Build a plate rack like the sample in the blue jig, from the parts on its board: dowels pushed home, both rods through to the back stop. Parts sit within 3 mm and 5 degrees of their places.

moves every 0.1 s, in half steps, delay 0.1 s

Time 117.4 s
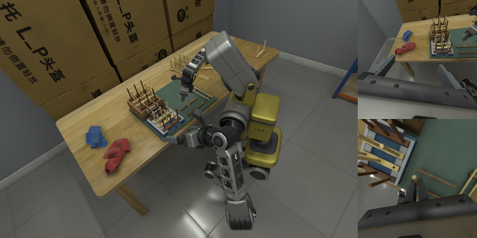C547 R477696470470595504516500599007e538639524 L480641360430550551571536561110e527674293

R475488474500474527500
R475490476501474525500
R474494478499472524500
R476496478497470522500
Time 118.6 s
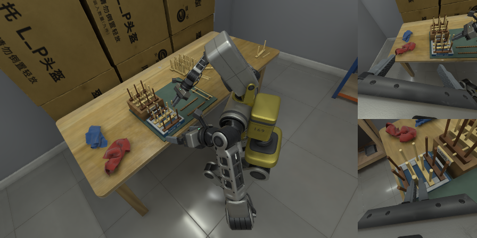C547 R462692454434568467454499589007e541650530 L480641360430549551570536561110e527674293

hold
hold
hold
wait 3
R500506498
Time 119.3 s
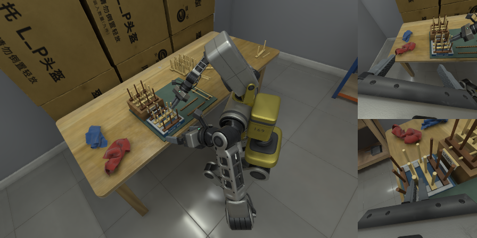C547 R460694453434565462450499586007e540652531 L480641360430550551571536561110e527674293

R500512498
R500514500
R500510500
R500510500
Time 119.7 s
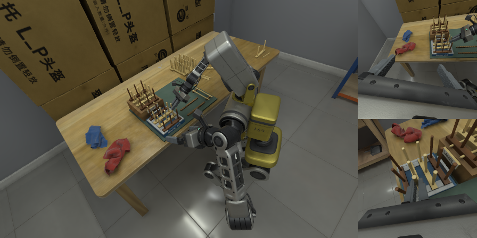C547 R460696453434565462450499586007e540654531 L480641360430550551571536561110e527674293

R500510500
hold
hold
R500510500
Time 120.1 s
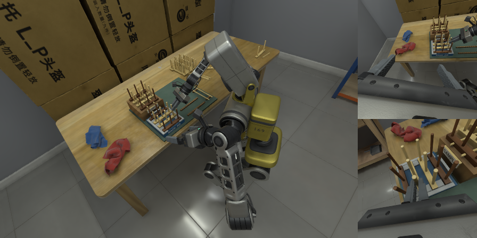C547 R460698453434565462450499586007e540655531 L480641360430550551571536561110e527674293

R500518500
R498524500500498498500
R498524500501498496500
R498520500501500496500
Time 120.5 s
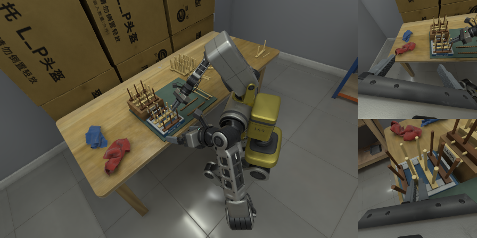C547 R460700453434565462449499586007e539656531 L480641360430549552570536561110e527674293

hold
hold
R500510500500500498500
R500504500498500500513
R500502500
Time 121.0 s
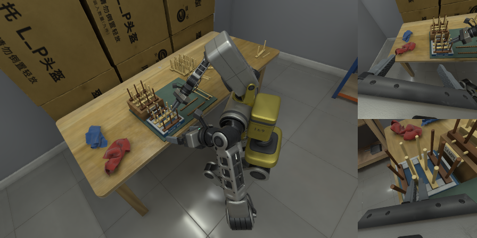C547 R460700453434565462449499586007e540656531 L480641360430549551570536561110e527674293

hold
hold
hold
hold
R522482513e524484511
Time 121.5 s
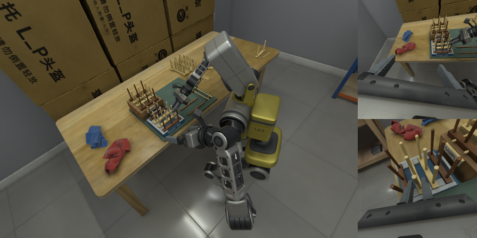C547 R460700453434565461449500586020e540657531 L480641360430550551571536561110e527674293

R542466525e548476523
R551460530e558476525
R545464526
R527476516
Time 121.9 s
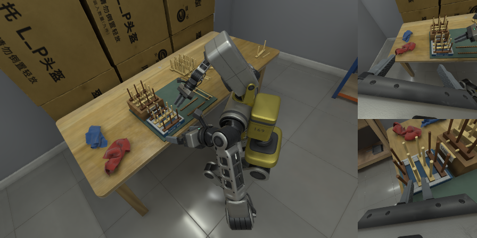C547 R469693458434565461449500586020e548653535 L480641360430550552571536561110e527674293

R509492506500500500500
hold
hold
B499500500
B494500500
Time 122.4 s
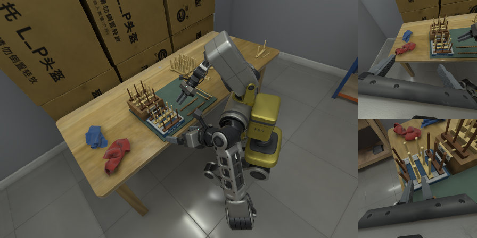C547 R471691459434564461449500586020e553652536 L480641360430549551570536561110e527674293

B483500501
R502498498 B471500502
B460500502
B450500502
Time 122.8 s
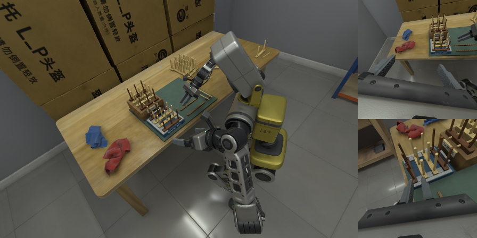C547 R479691455434565461449500586020e558652533 L488641356430550551570536561110e534674290

B443500503
B438500503
B436500503
B435500503
